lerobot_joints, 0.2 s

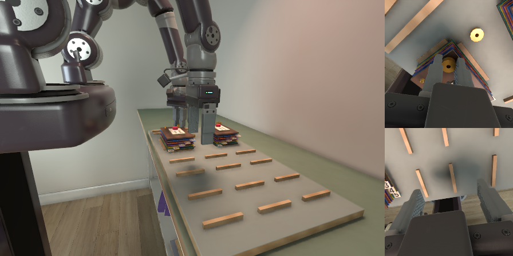R joints -16 7 39 109 0 24 16, 354 -106 128, 1 0 -100, 0 -100 0, 86. L joints 0 19 37 105 0 19 41, 384 187 82, 0 0 -100, 65 -76 0, 22. Torso joints 716. Base. Camera 185 -514 261, 33 91 -26, 94 -34 3
{"right_j1.pos": -15.7, "right_j2.pos": 6.6, "right_j3.pos": 39.2, "right_j4.pos": 109.3, "right_j5.pos": 0.2, "right_j6.pos": 24.3, "right_j7.pos": 15.7, "right_grip.pos": 91, "left_j1.pos": -0.4, "left_j2.pos": 18.7, "left_j3.pos": 36.9, "left_j4.pos": 105.4, "left_j5.pos": -0.3, "left_j6.pos": 19.0, "left_j7.pos": 41.3, "left_grip.pos": 23, "t1.pos": 715.8, "forward.pos": 0.0, "left.pos": 0.0, "turn_left.pos": 0.0}

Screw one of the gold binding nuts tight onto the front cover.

{"right_j1.pos": -15.7, "right_j2.pos": 6.6, "right_j3.pos": 39.2, "right_j4.pos": 109.3, "right_j5.pos": 0.2, "right_j6.pos": 24.3, "right_j7.pos": 15.7, "right_grip.pos": 91, "left_j1.pos": -0.5, "left_j2.pos": 18.6, "left_j3.pos": 36.8, "left_j4.pos": 105.6, "left_j5.pos": -0.3, "left_j6.pos": 19.0, "left_j7.pos": 14.7, "left_grip.pos": 0, "t1.pos": 715.8, "forward.pos": 0.1, "left.pos": -0.1, "turn_left.pos": 0.0}
